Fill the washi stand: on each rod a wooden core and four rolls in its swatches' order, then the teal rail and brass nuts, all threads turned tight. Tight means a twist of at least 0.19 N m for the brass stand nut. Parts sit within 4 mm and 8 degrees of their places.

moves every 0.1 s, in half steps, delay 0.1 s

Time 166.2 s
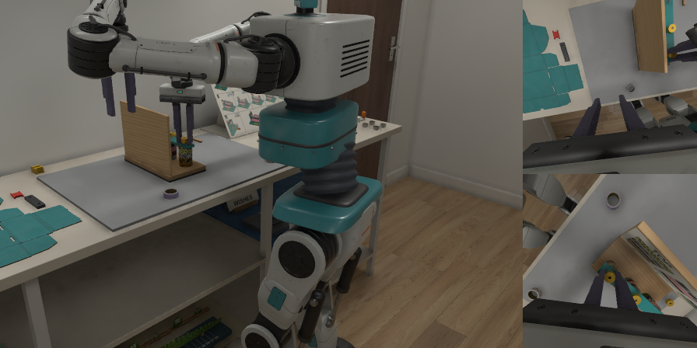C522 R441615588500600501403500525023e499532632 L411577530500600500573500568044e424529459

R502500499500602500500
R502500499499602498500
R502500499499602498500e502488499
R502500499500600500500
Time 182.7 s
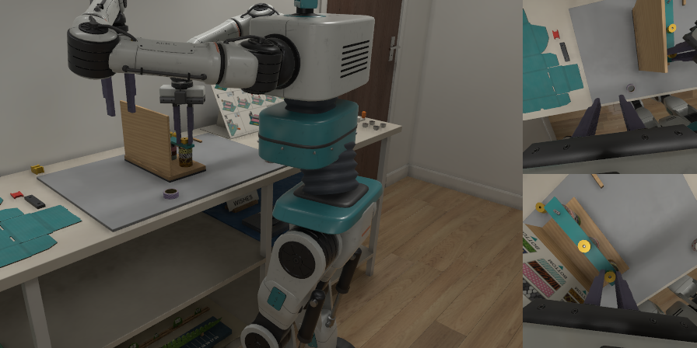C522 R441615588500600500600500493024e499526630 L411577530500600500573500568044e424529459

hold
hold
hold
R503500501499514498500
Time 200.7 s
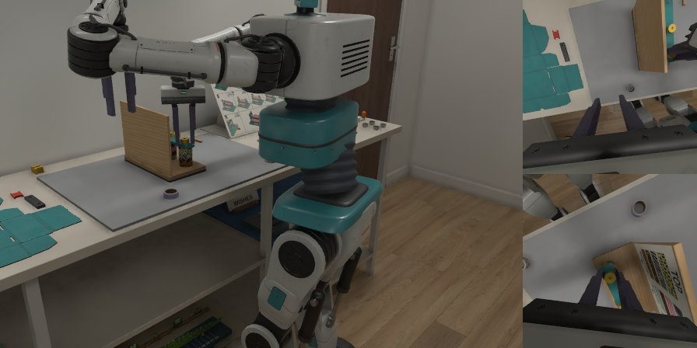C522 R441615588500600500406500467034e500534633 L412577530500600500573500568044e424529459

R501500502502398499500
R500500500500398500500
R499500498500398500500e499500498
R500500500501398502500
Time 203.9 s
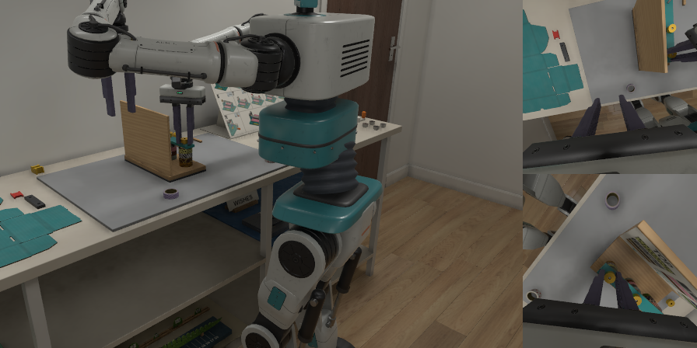C522 R441615588500600500404500527026e499534633 L411577530500600500573500568044e424529459

R502500499500606500500
R502500499498606501500
R502500499498606501500
R502500499500606500500
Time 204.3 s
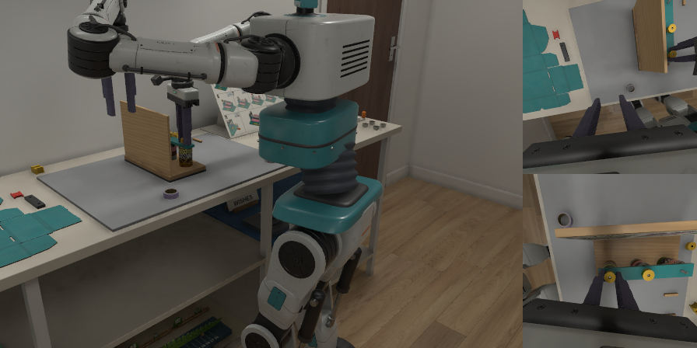C522 R441615588500600500453500588026e499532632 L412577530500600500573500568044e424529459

R499500498500606500500e495488493
R499500498500606500500
R499498498500606500500
R500500500500606500500
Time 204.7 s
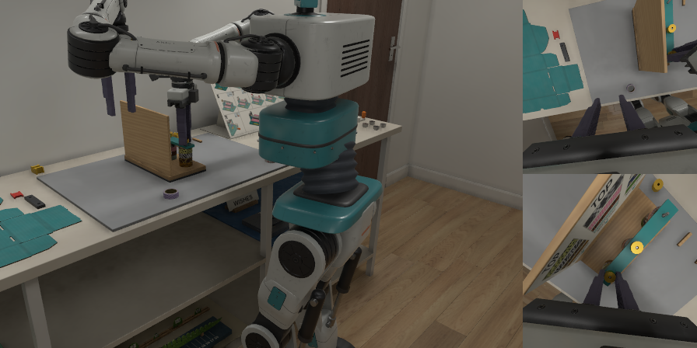C522 R441615588500600500531500595026e499530632 L412577530500600500573500568044e424529459

R500500500500606500500
R500500500500606500500
R500500500500606500500e499486496
R501500502500602500500
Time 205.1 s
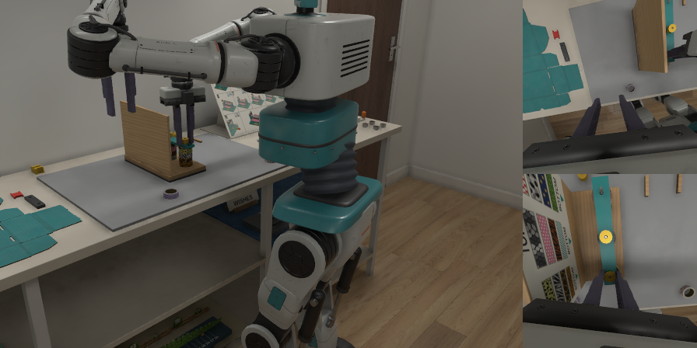C522 R441615588500600500594500535026e499527631 L412577530500600500573500568044e424529459

R501498502500584500500
R501500502500560500500
R501500502500532500500
hold
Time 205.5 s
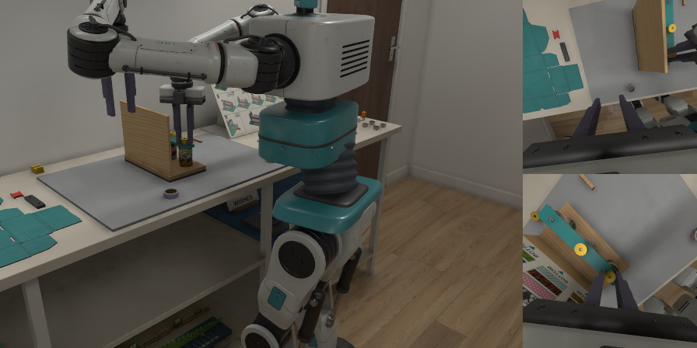C522 R441615588500600500599500483025e499526630 L411577530500600500573500568044e424529459

R502500499
hold
R502500499500504500500
R502500499499516498500
R502500499499528498500
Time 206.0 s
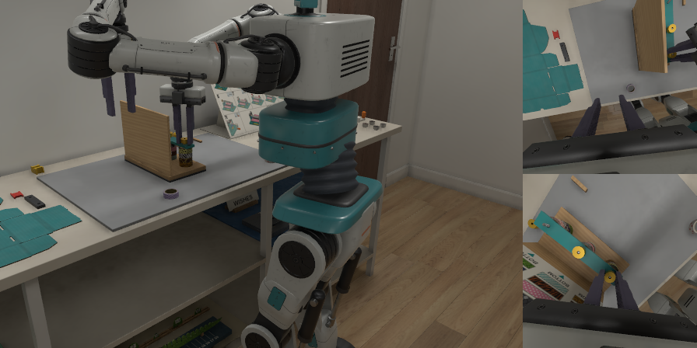C522 R441615588500600500598500478025e499526630 L411577530500600500573500568044e424529459

R503500501500532500500
R503500501500530500500
R503500501500518500500
hold
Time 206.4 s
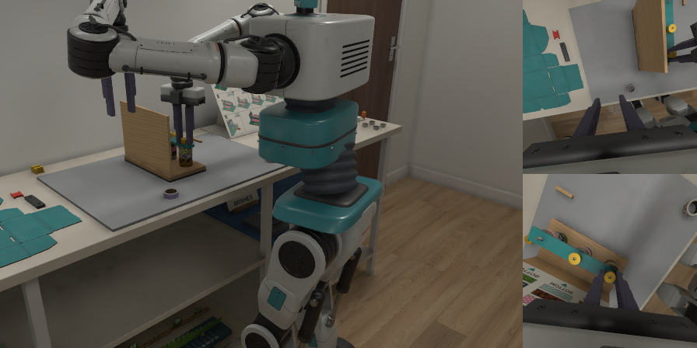C522 R441615588500600500591500458025e499525630 L411577530500600500573500568044e424529459

hold
R502500499499514498500
R502500499499528498500
R502500499500532500500
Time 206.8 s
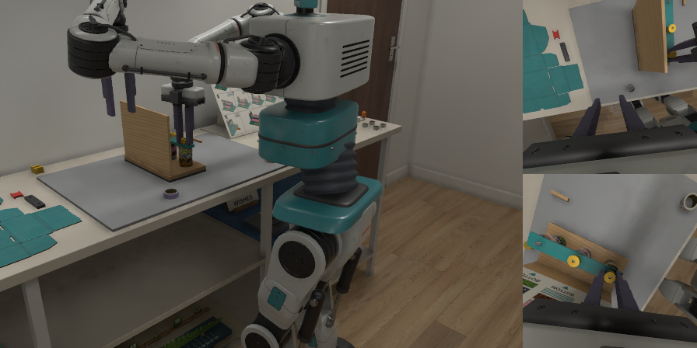C522 R441615588500600500586500449025e499525630 L411577530500600500573500568044e424529459

R502500499500530500500
R502500499500518500500
hold
hold
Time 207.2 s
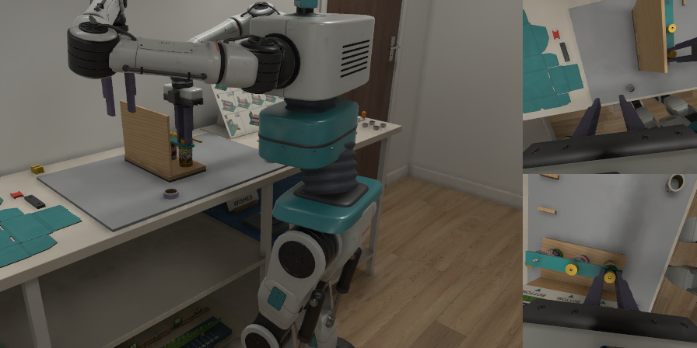C522 R441615588500600500576500435024e499524630 L412577530500600500573500568044e424529459

R502500499500500500520
hold
hold
hold
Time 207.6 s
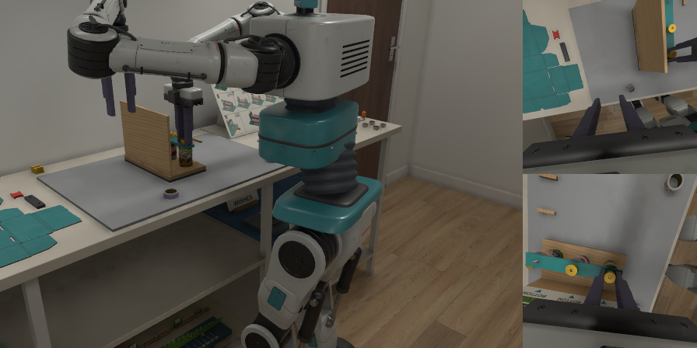C522 R441615588499600500575500434024e499524630 L411577530500600500573500568044e424529459

hold
hold
hold
hold
R500500500500454500490
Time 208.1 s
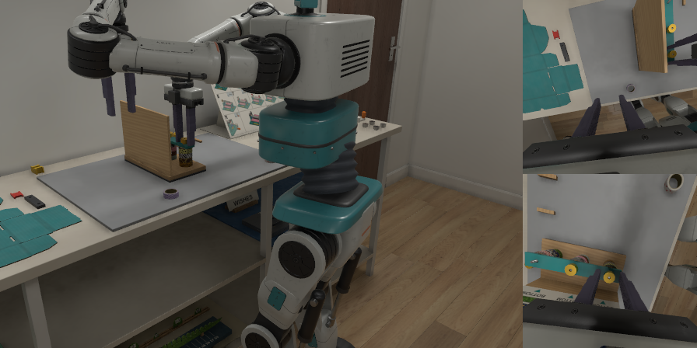C522 R441615588500600500576500434044e499524630 L412577530500600500573500568044e424529459

R500500500500408500500
R500500500500394500500
R498500501500394500500
R498500501500394500500e501504502
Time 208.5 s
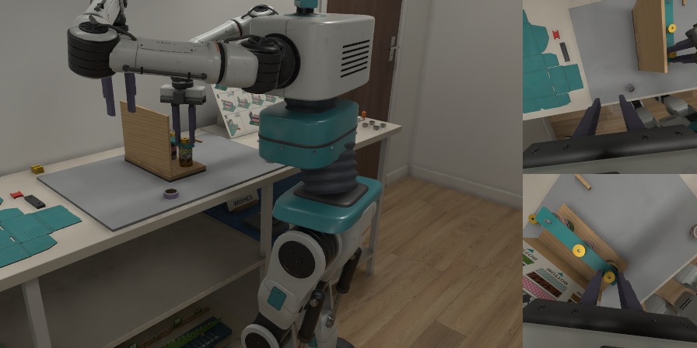C522 R441615588500600500600500494034e499527631 L412577530500600500573500568044e424529459

R500500500501394502500
R502500499501394502500
R500500500500394500500
R500500500500394500500
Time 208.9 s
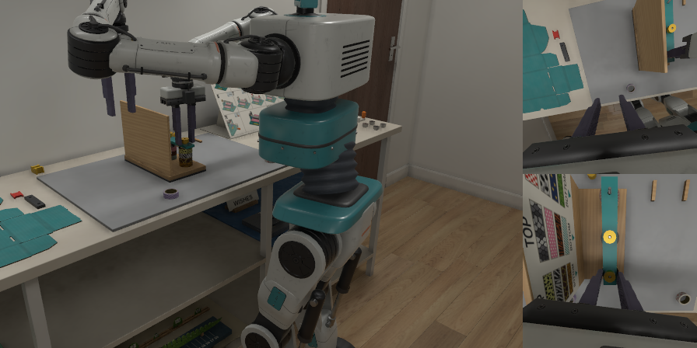C522 R441615588500600500573500568034e499528632 L412577530500600500573500568044e424529459

R500500500500394500500
R500500500500392500500
R500500500501392502500
R500500500501394502500
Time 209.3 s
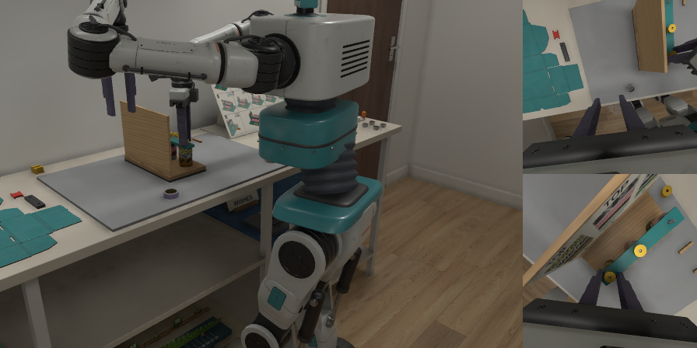C522 R441615588500600500499500600034e499531632 L412577530500600500573500568044e424529459

R500500500500394500500
R500500500500394500500
R500500500500394500500
R500500500500394500500e500500500
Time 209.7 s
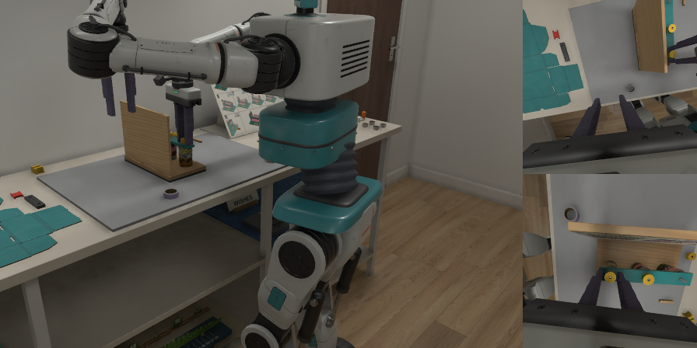C522 R441615588500600500427500568034e500533633 L412577530500600500573500568044e424529459

R498500501500394500500
R500500500500394500500
R500500500500394500500
R500500500501394502500
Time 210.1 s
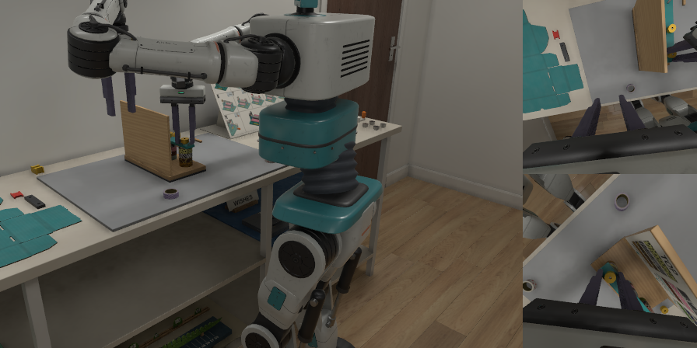C522 R441615588500600500400500493034e500533633 L412577530500600500573500568044e424529459

R500500500501394502500
R500500500502392499500
R500500500502392499500
R500502500500394500500
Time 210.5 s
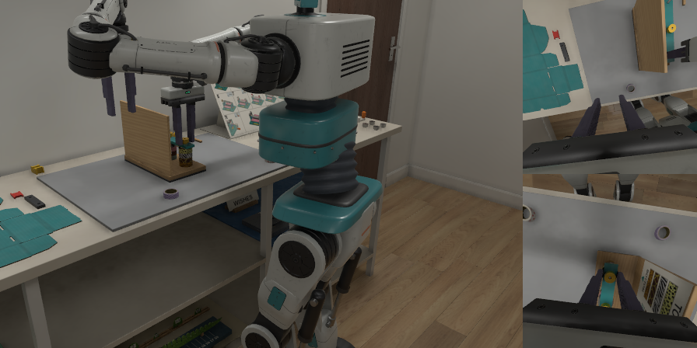C522 R441615588500600500437500422034e500535633 L412577530500600500573500568044e424529459

R500500500500394500500
R500500500500394500500
R500500500500402500500
R500500500500440500500
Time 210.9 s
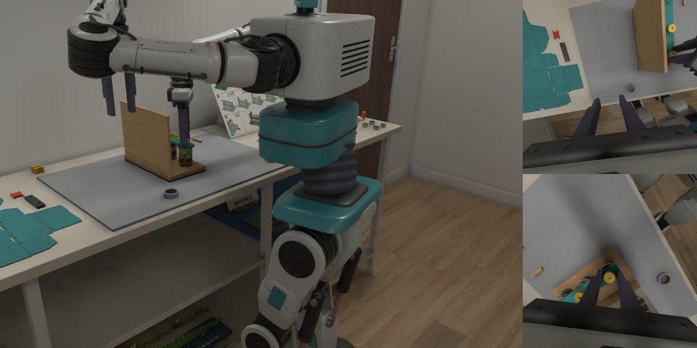C522 R441615588500600500513500401034e500536633 L412577530500600500573500568044e424529459

R500500500500478500500
hold
R500500500500500500466
hold
hold
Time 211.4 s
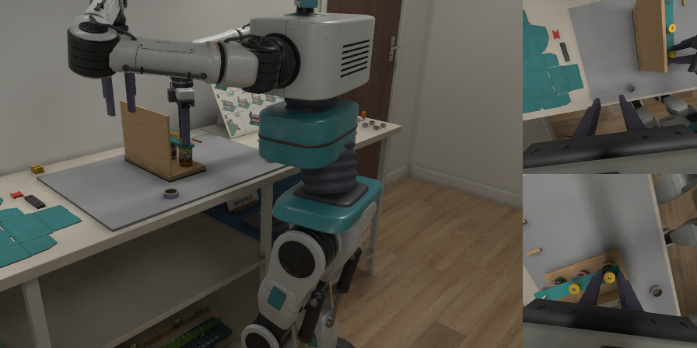C522 R441615588500600500531500405034e500537634 L412577530500600500573500568044e424529459

hold
hold
hold
R502500499500504500500e499490498
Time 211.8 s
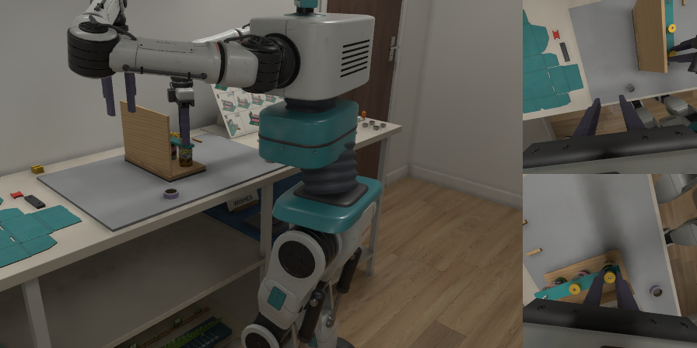C522 R441615588500600500531500405025e500537634 L412577530500600500573500568044e424529459

R502500499500524500500e499490498
R502500499500548500500
R499500498500574500500
R499500498500594500500
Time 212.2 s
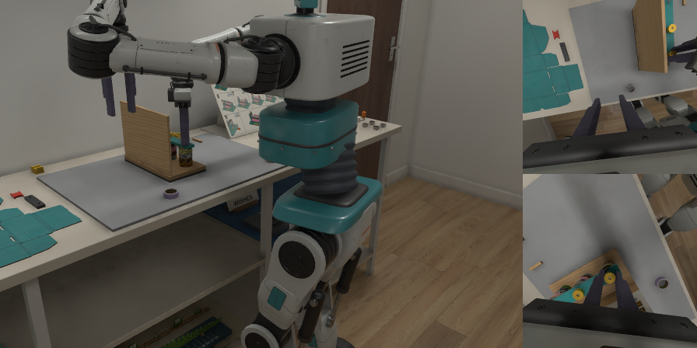C522 R441615588500600500496500400024e500535633 L412577530500600500573500568044e424529459

R500500500499602498500
R500500500499606498500
R500500500500606500500
R500500500501606502500
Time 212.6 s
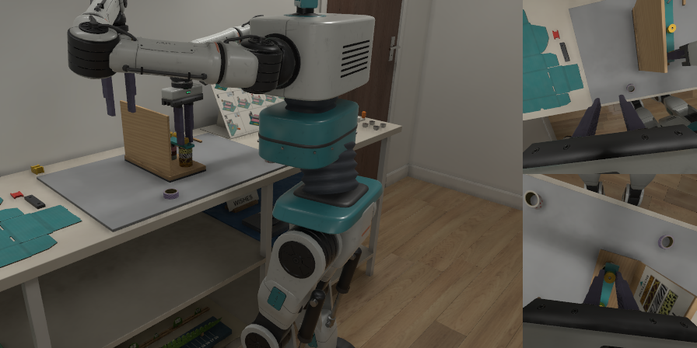C522 R441615588500600500433500425025e500535633 L412577530500600500573500568044e424529459

R500500500500606500500
R501500502500606500500
R501500502500606500500e499490498
R501500502500606500500
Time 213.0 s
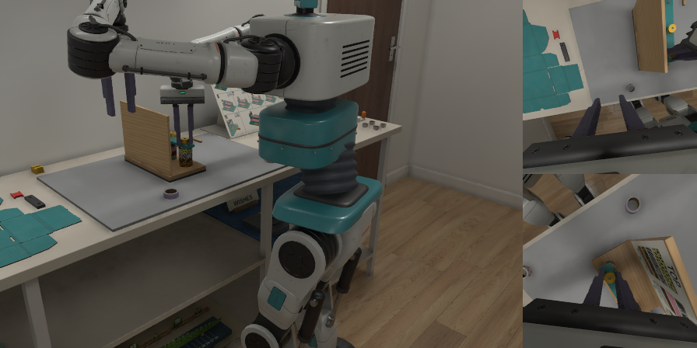C522 R441615588500600501400500506024e499533633 L411577530500600500573500568044e424529459

R502500499498606501500
R502500499498606501500
R503500501500606500500
R502500499500606500500e497490495
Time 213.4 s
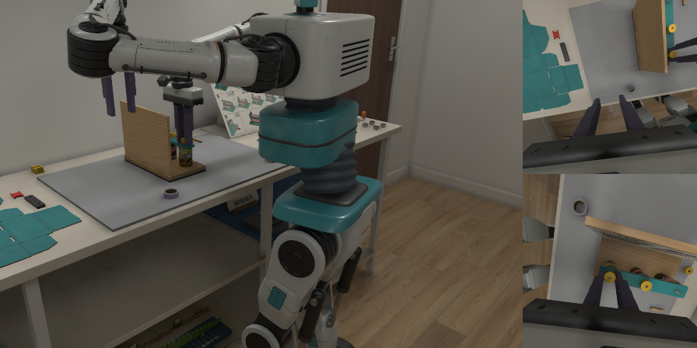C522 R441615588500600500428500570024e499533633 L411577530500600500573500568044e424529459

R501500497500604500500
R501500497500606500500
R501500497500606500500
R499500498500606500500
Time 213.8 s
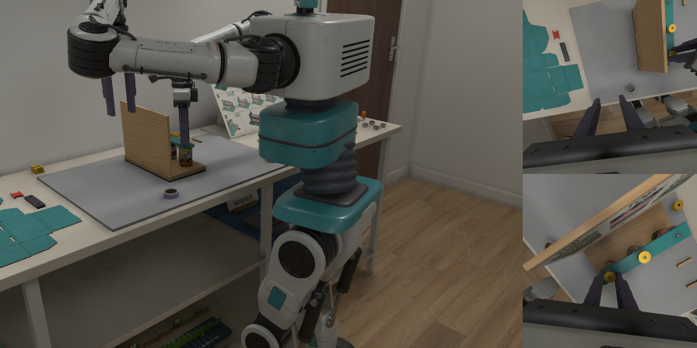C522 R441615588500600500500500600024e499531632 L412577530500600500573500568044e424529459

R499498498500606500500
R500498500500606500500e501484497
R500500500500606500500
R500500500500606500500
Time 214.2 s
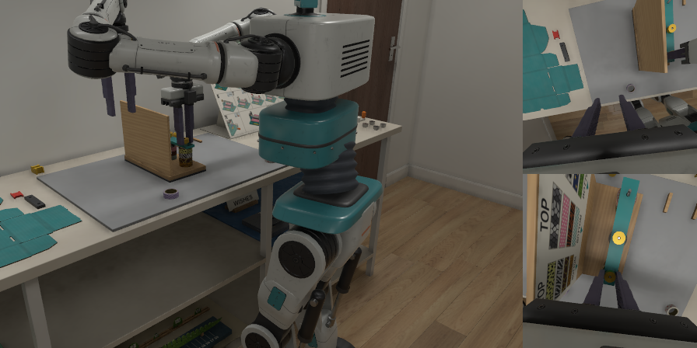C522 R441615588500600500572500569024e499529632 L412577530500600500573500568044e424529459

R500500500500606500500
R499500503500604500500
R501500502500584500500
R501500502500560500500
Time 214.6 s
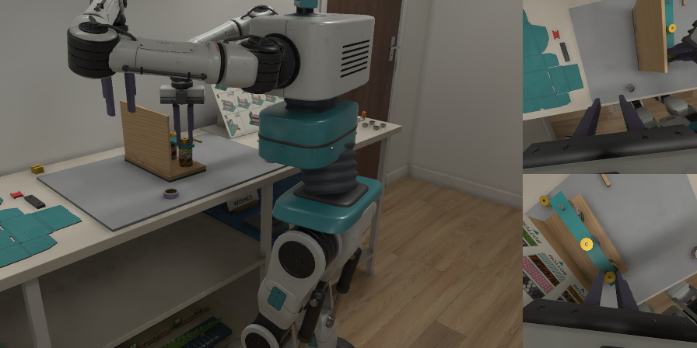C522 R441615588500600500600500499024e499527631 L411577530500600500573500568044e424529459

R503500501500532500500
hold
hold
R503500501499516498500
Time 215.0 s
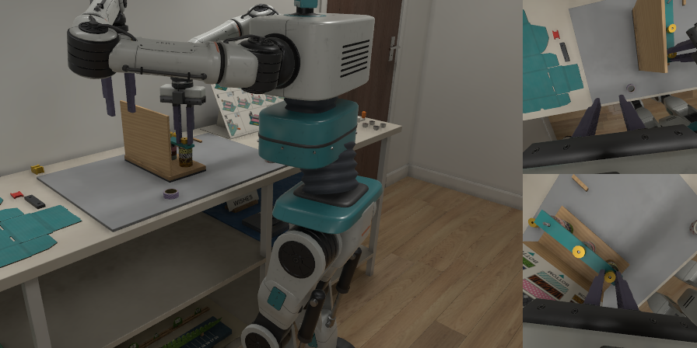C522 R441615588499600500598500479024e499526631 L411577530500600500573500568044e424529459

R503500501499528498500
R503500501502532499500
R502500499502530499500
R502500499500520500500
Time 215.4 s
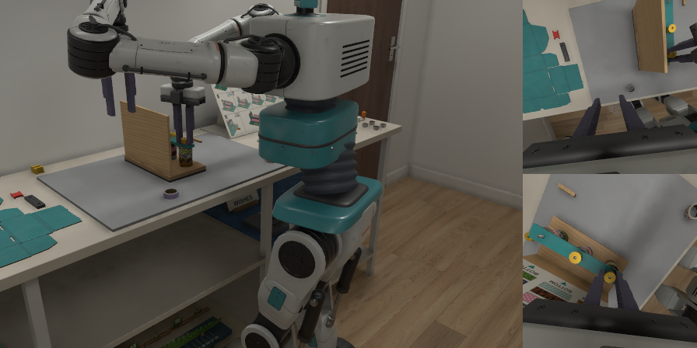C522 R441615588500600500592500461025e499526631 L411577530500600500573500568044e424529459

hold
hold
R503500501499514498500
R503500501499526498500
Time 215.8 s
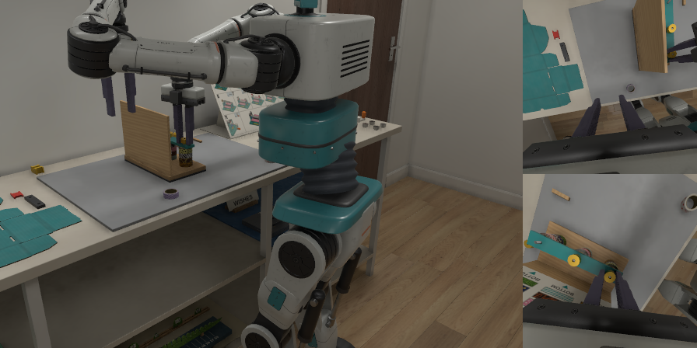C522 R441615588499600500589500454025e499525630 L411577530500600500573500568044e424529459

R502500499500530500500
R502500499500530500500
R502500499500518500500
hold
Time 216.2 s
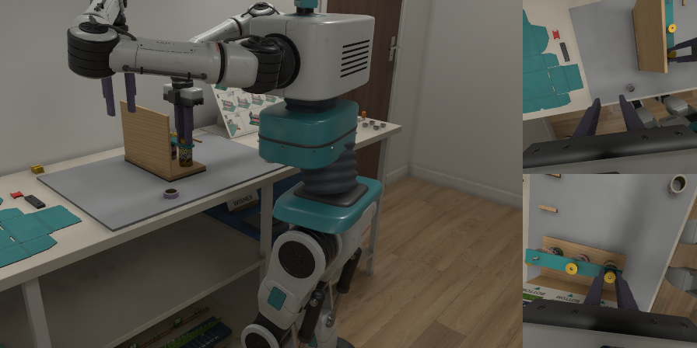C522 R441615588499600500577500436024e499525630 L411577530500600500573500568044e424529459

hold
R502500499499500498520
hold
hold
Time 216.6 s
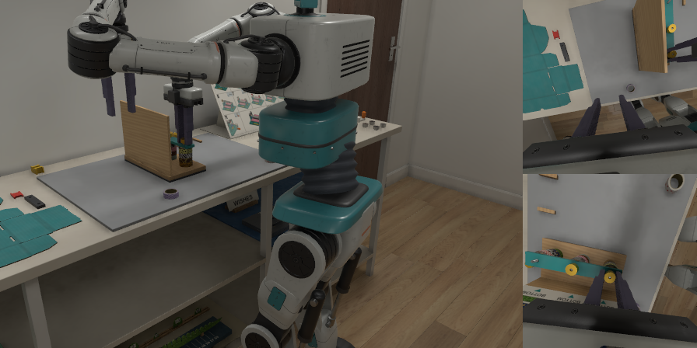C522 R441615588500600499576500435024e499525630 L412577530500600500573500568044e424529459

hold
hold
hold
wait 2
R500500500501454502490
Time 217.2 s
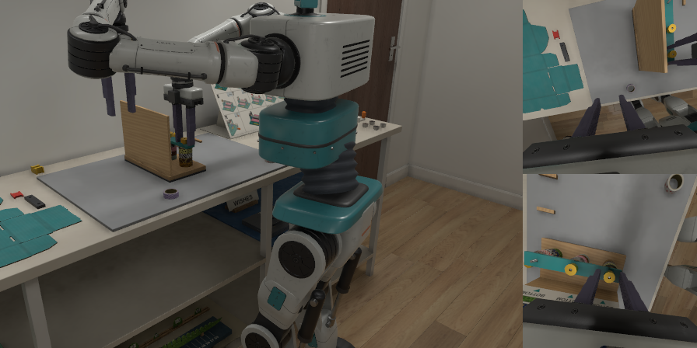C522 R441615588500600499576499435044e499525630 L412577530500600500573500568044e424529459

R500500500501408502500
R500500500502396499500
R498500501502394499500
R500500500500394500500
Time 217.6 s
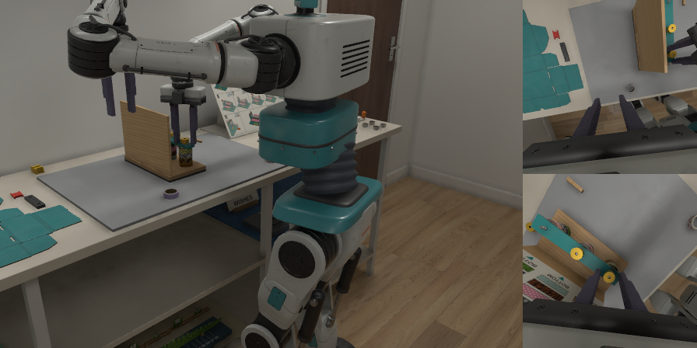C522 R441615588500600500599500484044e499527631 L412577530500600500573500568044e424529459

R500500500500394500500e502504503
R500500500500394500500
R500500500500394500500
R500500500498394501500
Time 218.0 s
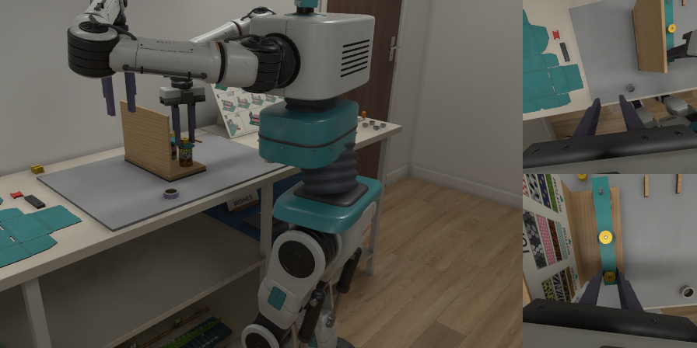C522 R441615588501600500579499561034e499529631 L412577530500600500573500568044e424529459

R500500500498394501500
R500500500501394502500
R500500500501394502500
R500500500500394500500
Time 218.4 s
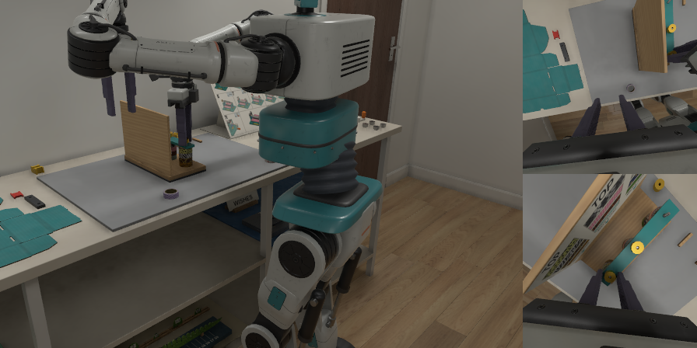C522 R441615588500600500510500600034e499531632 L412577530500600500573500568044e424529459

R500500500500394500500
R500500500500394500500
R500500500500394500500
R498500501500394500500e499498498
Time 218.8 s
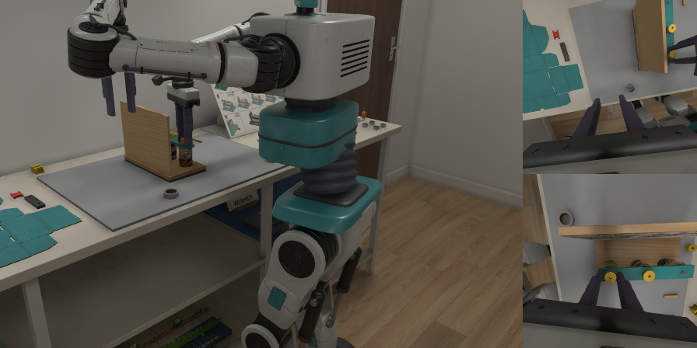C522 R441615588500600500434500575034e500533633 L412577530500600500573500568044e424529459

R498500501500394500500
R500500500500394500500
R500500500500394500500
R500500500501394502500
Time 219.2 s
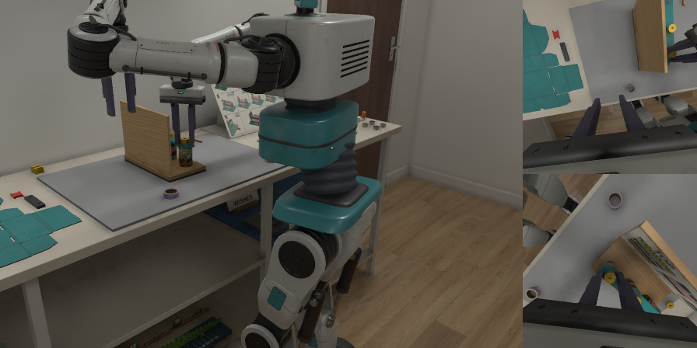C522 R441615588500600500400500504034e500533633 L412577530500600500573500568044e424529459

R500500500501394502500
R502500499500394500500
R500500500502394499500
R498500501502394499500
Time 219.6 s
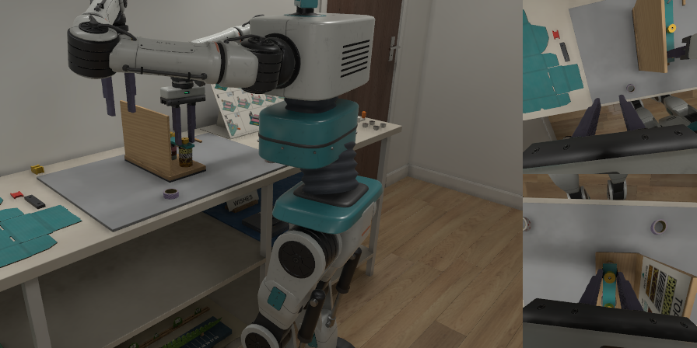C522 R441615588500600500429499430034e500535633 L412577530500600500573500568044e424529459

R500500500500394500500
R500500500500394500500
R500500500500402500500
R500500500500438500500
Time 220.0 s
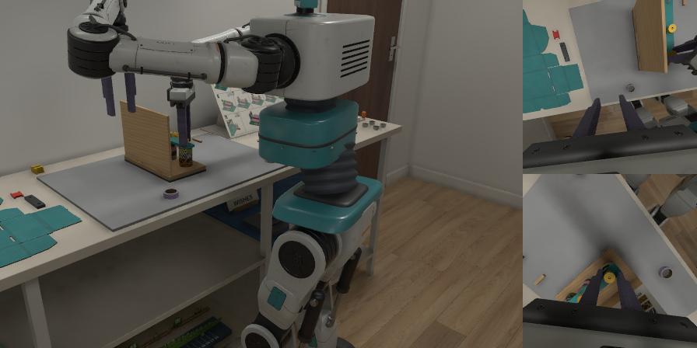C522 R441615588500600500502500400034e500536633 L412577530500600500573500568044e424529459

hold
hold
R502500499500500500466
hold
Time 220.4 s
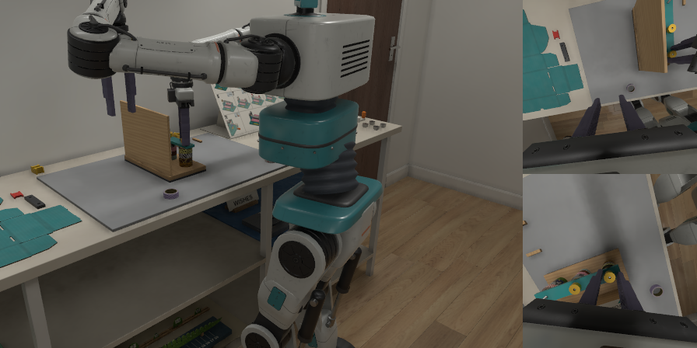C522 R441615588500600500529500404034e500537633 L412577530500600500573500568044e424529459

hold
hold
hold
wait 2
R500500500
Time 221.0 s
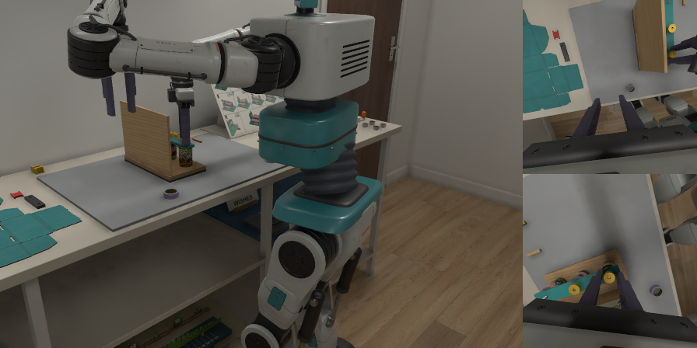C522 R441615588500600500530500404027e500536634 L412577530500600500573500568044e424529459

R499500498500504500500
R499500498500522500500
R500500500500546500500e499492498
R502500499500574500500
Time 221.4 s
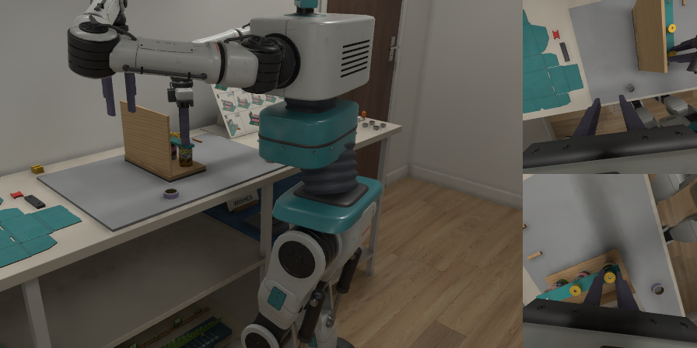C522 R441615588500600500523500403025e500536633 L412577530500600500573500568044e424529459

R502500499500594500500
R499500498500602500500
R499500498500606500500
R500500500498608501500
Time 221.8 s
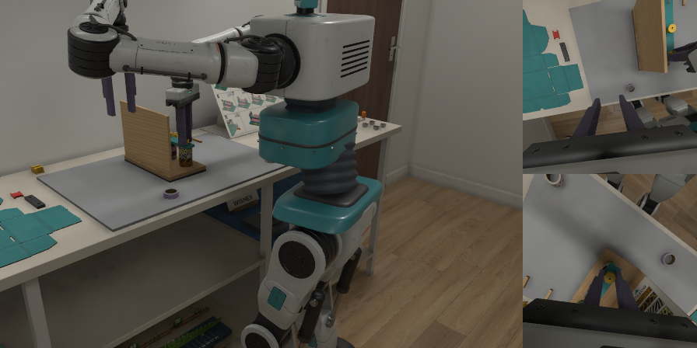C522 R441615588500600500458500409026e500535633 L412577530500600500573500568044e424529459

R500500500498606501500
R498500501500606500500e498492497
R499500503500606500500
R501500502500606500500
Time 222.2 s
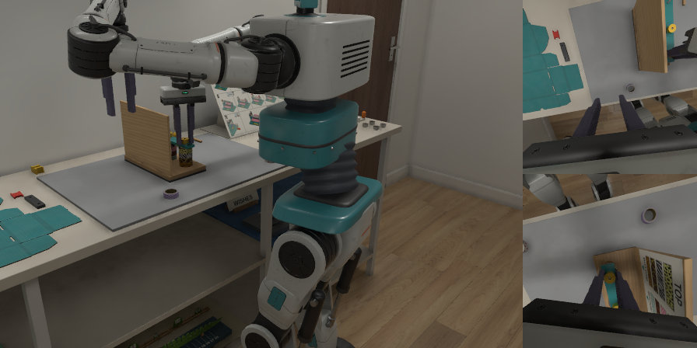C522 R441615588500600501403500477026e499534633 L412577530500600500573500568044e424529459

R502500499498606501500
R502500499498606501500
R503500501499606498500e498490497
R503500501499606498500
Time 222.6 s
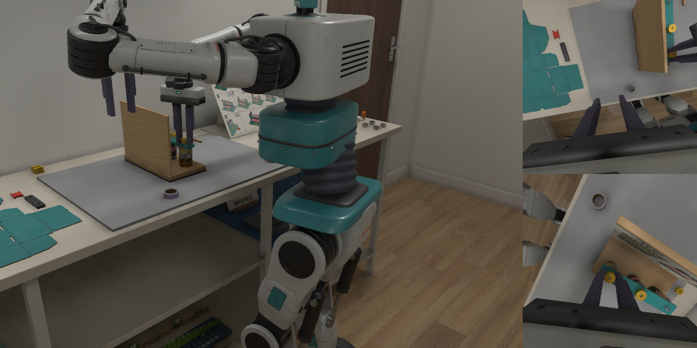C522 R441615588500600500411499546026e500533633 L411577530500600500573500568044e424529459

R502500499500606500500
R502500499500606500500
R501500497500606500500
R499500498500606500500
